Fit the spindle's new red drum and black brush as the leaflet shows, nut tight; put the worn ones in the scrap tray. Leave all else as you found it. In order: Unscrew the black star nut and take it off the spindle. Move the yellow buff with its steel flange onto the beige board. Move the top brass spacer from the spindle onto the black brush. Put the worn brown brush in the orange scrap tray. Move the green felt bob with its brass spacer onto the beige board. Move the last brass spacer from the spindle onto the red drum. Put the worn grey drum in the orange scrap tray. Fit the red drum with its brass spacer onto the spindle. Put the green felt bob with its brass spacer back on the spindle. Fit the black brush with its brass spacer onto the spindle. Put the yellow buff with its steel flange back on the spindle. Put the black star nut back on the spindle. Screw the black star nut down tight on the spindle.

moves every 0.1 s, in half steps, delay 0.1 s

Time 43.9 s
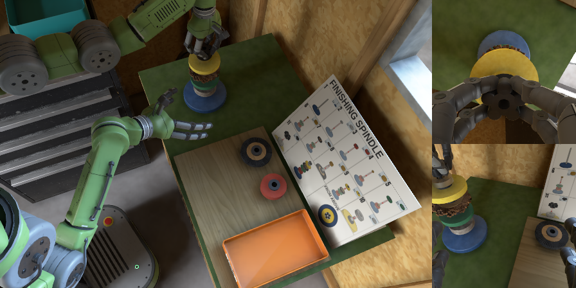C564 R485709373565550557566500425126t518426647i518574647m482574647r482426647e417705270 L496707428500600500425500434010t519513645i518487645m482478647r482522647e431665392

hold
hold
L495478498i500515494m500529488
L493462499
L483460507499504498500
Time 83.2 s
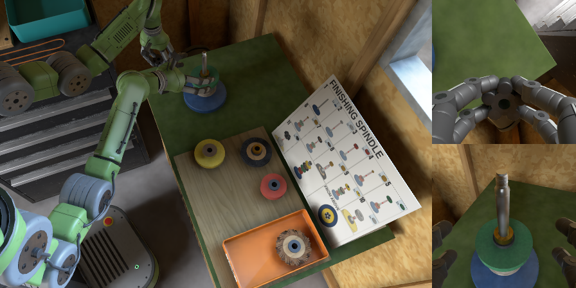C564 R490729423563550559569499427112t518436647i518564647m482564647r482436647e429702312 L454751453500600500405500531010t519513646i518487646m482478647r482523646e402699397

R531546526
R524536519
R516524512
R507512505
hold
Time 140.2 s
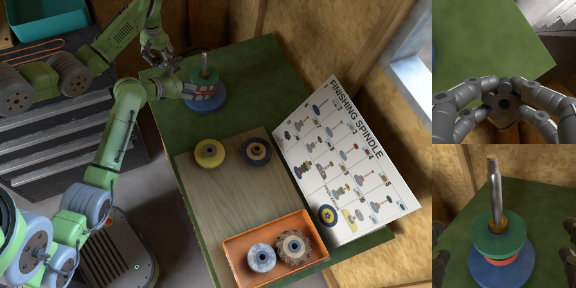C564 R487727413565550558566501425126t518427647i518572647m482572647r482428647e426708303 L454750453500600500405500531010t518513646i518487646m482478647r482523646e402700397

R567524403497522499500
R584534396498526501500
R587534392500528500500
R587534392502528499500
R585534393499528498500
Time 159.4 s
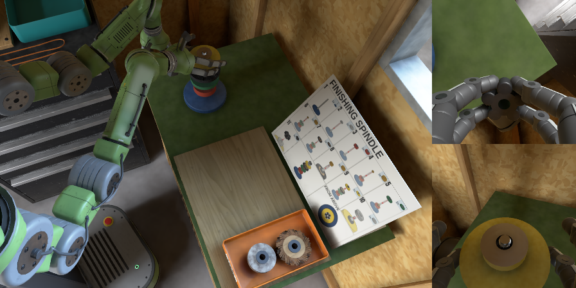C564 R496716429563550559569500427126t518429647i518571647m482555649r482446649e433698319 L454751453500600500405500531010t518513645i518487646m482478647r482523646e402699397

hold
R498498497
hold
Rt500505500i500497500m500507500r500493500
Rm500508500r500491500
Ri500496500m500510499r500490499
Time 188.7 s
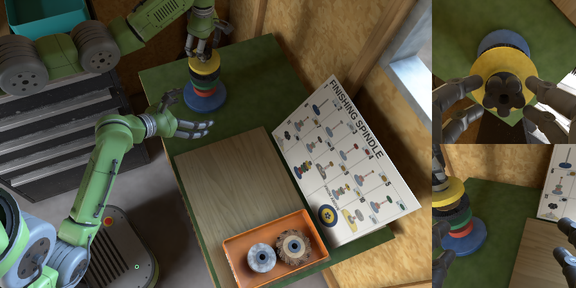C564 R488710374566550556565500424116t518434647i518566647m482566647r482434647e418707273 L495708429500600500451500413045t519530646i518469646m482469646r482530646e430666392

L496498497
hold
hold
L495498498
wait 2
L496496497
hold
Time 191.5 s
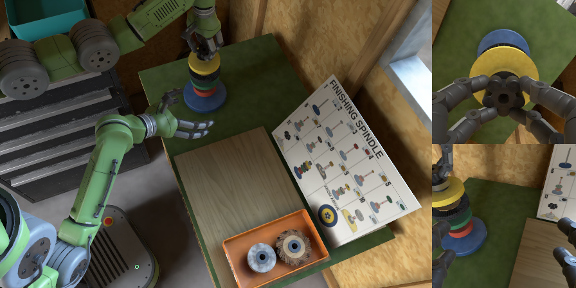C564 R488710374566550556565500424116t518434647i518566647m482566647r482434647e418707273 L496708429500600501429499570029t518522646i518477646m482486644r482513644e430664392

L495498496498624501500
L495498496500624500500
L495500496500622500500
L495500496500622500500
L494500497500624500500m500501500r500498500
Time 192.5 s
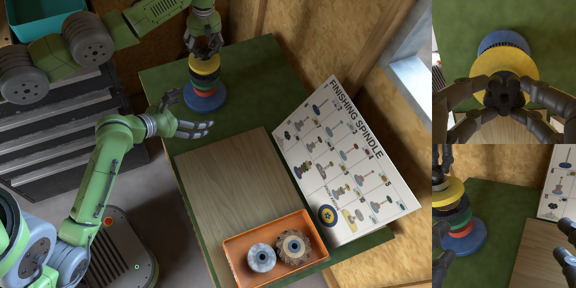C564 R488710374566550556565500424116t518434647i518566647m482566647r482434647e418707273 L496708428500600500598500519030t519523647i518477646m482487645r482514644e429658391

L495498498500624500500i500514496r500498500
L495498498500624500500
L495498498500622500500
L495498498500622500500
L495498498500622500500
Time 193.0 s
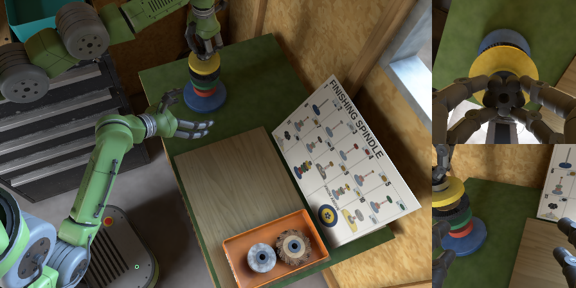C564 R488710374566550556565500424116t518434647i518566647m482566647r482434647e418707273 L495708428500600500554500416030t519522646i518477647m482485645r482514645e428649390

L495498498500598500500
L495498498500552500500t499491497i500514496m500499501r500499500
Li500513496r500500499
Lt500492497r500501500
hold
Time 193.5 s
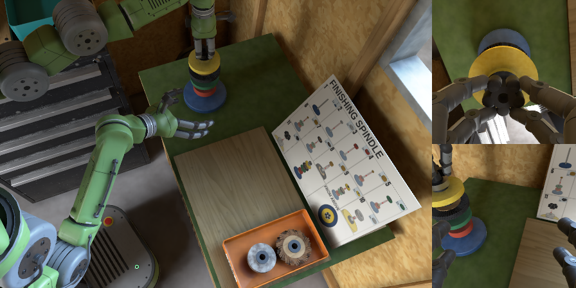C564 R488710374566550556565500424116t518434647i518566647m482566647r482434647e418707273 L495708428499600500512500401033t519524647i518475647m482484645r482515645e428648390

Lt500496499i500507498
Lt499500500i500500501r500499500
Lt500501500i500499500m500499500r500501500
Lt500501500i500498500m500498500r500502500
Lt500502500i500498499m500497500r500503500
Lt500503500i500498500m500496500r500503500
Lt500508500i500493500m500489501r500512501
Lt500505500i500495500m500489501r500512502
Li500497500m500491501r500511502
Lm500495500
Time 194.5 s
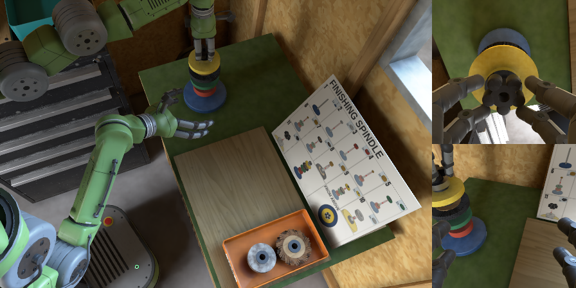C564 R488710374566550556565500424116t518434647i518566647m482566647r482434647e418707273 L495708428499600500512500401046t519531647i518469647m482473646r482526646e428648390

Re501498502 L497498499500474500500r500503500e504530503
L497500499500428500500
L497502499500392500500m500499500
L497498499502378499500
L495498498502378499500
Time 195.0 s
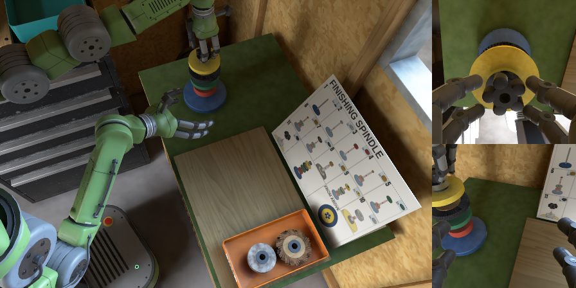C564 R488710374566550556565500424116t518434647i518566647m482566647r482434647e418706273 L495708429500600500562500421046t519531647i518469647m482470646r482530646e428656391

L495498498500378500500
L495498498500378500500
L497498499500378500500
L496500497500378500500
L496498497500378500500
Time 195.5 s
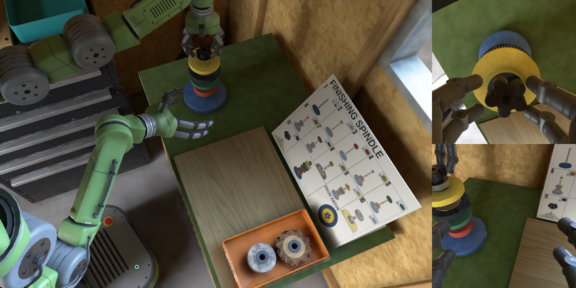C564 R488710374566550556565500424116t518434647i518566647m482566647r482434647e418706273 L495708429500600500598500518046t519531647i518469647m482470646r482530646e429662391

L495500496500378500500
L495498496500378500500
L496498497501376502500
L496498497500378500500
L498498497500378500500
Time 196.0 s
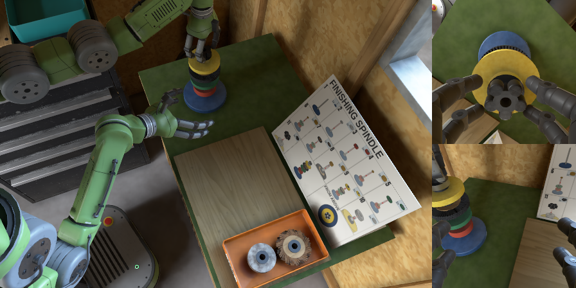C564 R488710374566550556565500424116t518434647i518566647m482566647r482434647e418706273 L495708428500600500530500596046t519531647i518469647m482470646r482530646e430665392

L496500497500378500500
L498498497500378500500
L498498497500378500500
L498498497500378500500
L498496497500376500500
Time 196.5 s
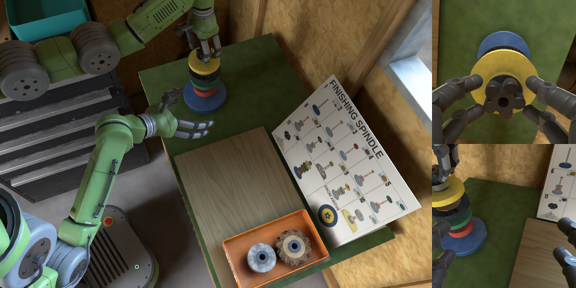C564 R488710374566550556565500424116t518434647i518566647m482566647r482434647e418706273 L495708428500600500430500571046t519531647i518469647m482470646r482530646e430667392

L498498497500378500500
L498498497500378500500
L496498497500378500500
L497498499502376499500
L497498499502376499500
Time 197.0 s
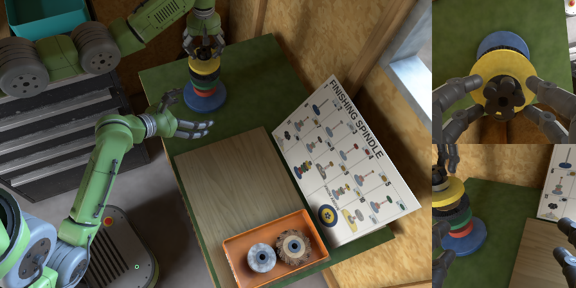C564 R488710374566550556565500424116t518434647i518566647m482566647r482434647e418707273 L495708428499600500402499481046t519531647i518469647m482470646r482530646e431666392

L499498498500378500500
L499498498500404500500
L497498499500450500500
hold
hold
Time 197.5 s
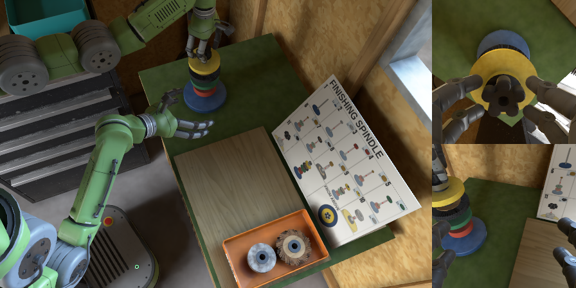C564 R488710374566550556565500424116t518434647i518566647m482566647r482434647e418707273 L496708428499600500452499412046t519531647i518469647m482470646r482530646e431665392

hold
Lt500494500i500506500m500505500r500495500
Lt500489500i500512500m500511500r500489500
Lt500488500i500512500m500511500r500488500
Lt500489500i500512500m500511500r500488500
Lt500499498i500503498m500504498r500496498
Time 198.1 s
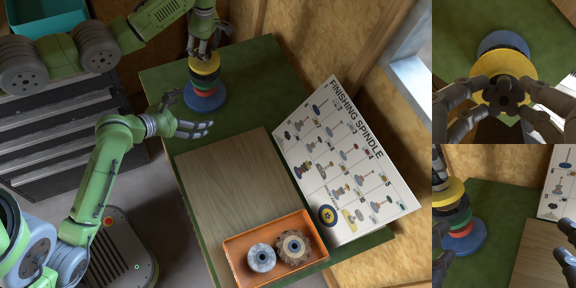C564 R488710374566550556565500424116t518434647i518566647m482566647r482434647e418706273 L496708428499600500451500413024t519520647i518479647m482476647r482523647e431665392

Lt500496497i500509495m500513495r500488495
Lt500491495i500516492m500521491r500479491
Lt500490496i500516493m500522491r500478491
L495496496500524500500
L495496496502570499500
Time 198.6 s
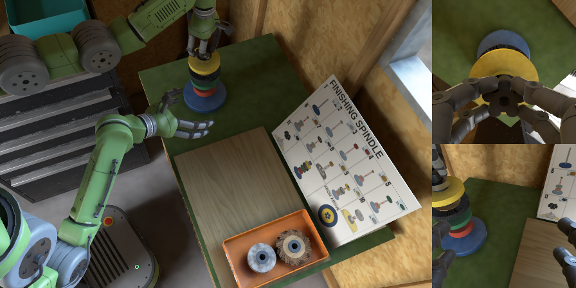C564 R488710374566550556565500424116t518434647i518566647m482566647r482434647e418707273 L496708428499600500451499413011t519513644i518487643m482478646r482523646e431665392

L495496496499604498500
L494496497499618498500
L494496497500620500500
L494496497500620500500
L494496497500620500500
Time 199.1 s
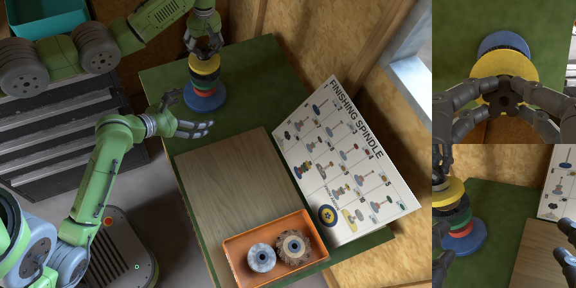C564 R488710374566550556565500424116t518434647i518566647m482566647r482434647e418706273 L496708428500600500401500488010t519513644i518487643m482478646r482523646e431666392

L494496497500620500500
L494496497500618500500
L494496497500618500500
L495496498500620500500
L495496498500620500500
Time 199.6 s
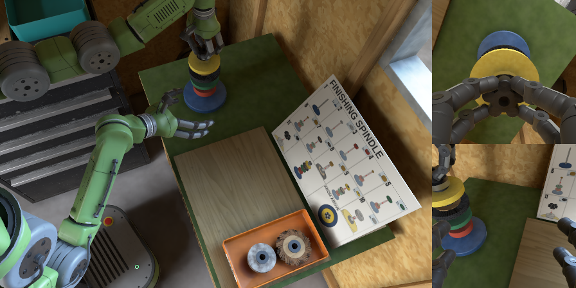C564 R488710374566550556565500424116t518434647i518566647m482566647r482434647e418706273 L495709428500600500440500580010t519513644i518487643m482478646r482523646e430665391

L495496498500620500500
L495496498498618501500
L495496498498618501500
L495496498500618500500
L495496498499620498500
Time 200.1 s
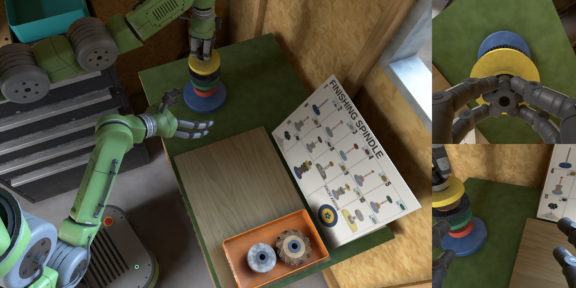C564 R488710374566550556565500424116t518434647i518566647m482566647r482434647e418706273 L495709428499600500540500592010t519513644i518487643m482478646r482523646e429662391

L496496497500620500500
L497496499500620500500m500520493
L497496499500620500500r500477491
L496496497500620500500
L496496497500622500500r500476491
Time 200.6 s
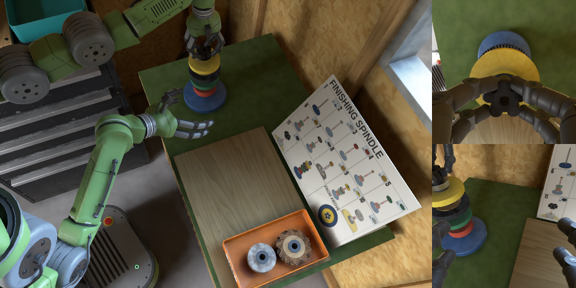C564 R488710374566550556565500424116t518434647i518566647m482566647r482434647e418706273 L495709429500600500599500511010t519513643i518487644m482479646r482524646e429657391

L498496497500610500500t499495498
L498496497500592500500i500513494m500518493
L498496497500570500500t499496498i500514494
L498496497500552500500
L495496496500536500500r500476491
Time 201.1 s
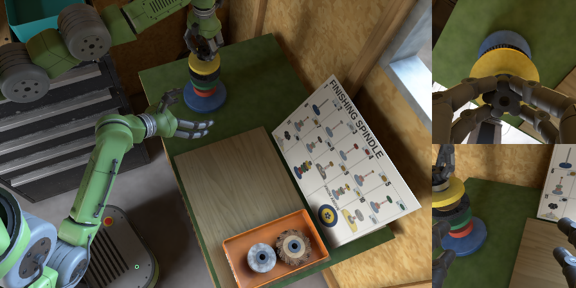C564 R488710375566550556565500424116t518434647i518566647m482566647r482434647e418706273 L496709429500600500577500436010t519511643i518485644m482481645r482525646e429651391

L494496494500526500500
L494498494500518500500t499500500i500517492m500515494
hold
L495498491t499503502i500518492m500513495
Lt499500500i500514494m500515494
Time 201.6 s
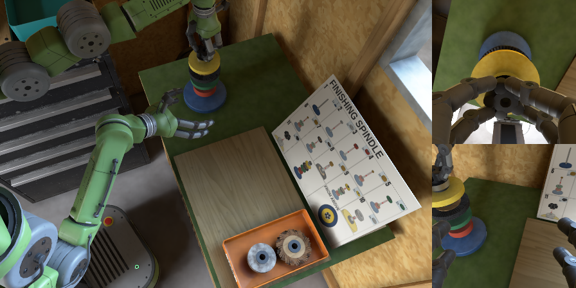C564 R488710375566550556565500424116t518434647i518566647m482566647r482434647e418706273 L496708429500600500566500425007t519508641i518485644m482484645r482527647e428650391

hold
Lt499503501i500511495m500512495r500476492
Lt499512504i500500499m500500499r500488497
Lt499523506i500487502m500487502r500502500
Lt499526506i500482503m500483502r500506500
Lt499530506i500483503m500482502r500506500
Lt499529504i500491501m500490501r500504499
Lt500512501m500497500r500502500
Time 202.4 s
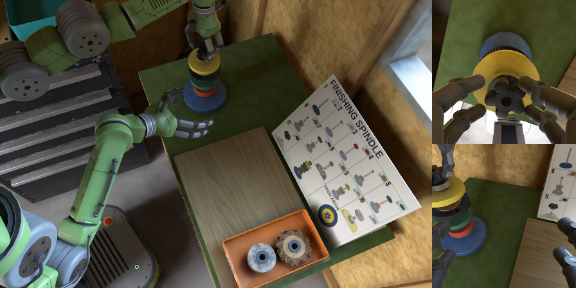C564 R487710375566550556565500424116t518434647i518566647m482566647r482434647e418707273 L496708429500600500565500424050t518534647i518468647m482467647r482533647e428651391

Lt500499500
L496490500t500493500r500499500
L496474500e502494503
Re502502503 L495456498e502496503
Re501498502 L490442494e501494502
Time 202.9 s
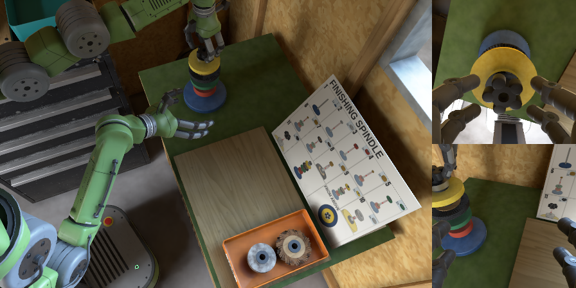C564 R488710374566550556565500424116t518434647i518566647m482566647r482434647e418707273 L496706428500600500565500424053t518535647i518466647m482466647r482535647e428650391

Re501494502 L473440485e488502495
L452454472
L432474460
L422480454
L424486458
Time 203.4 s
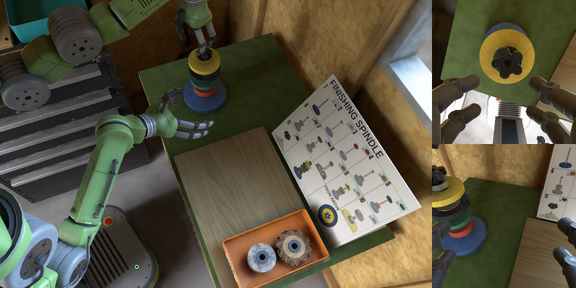C564 R488710374566550556565500424116t518434647i518566647m482566647r482434647e418706273 L486694423501600501565500424052t518534647i518466647m482466647r482534647e418653385

L443490468
L466496480
hold
hold
hold
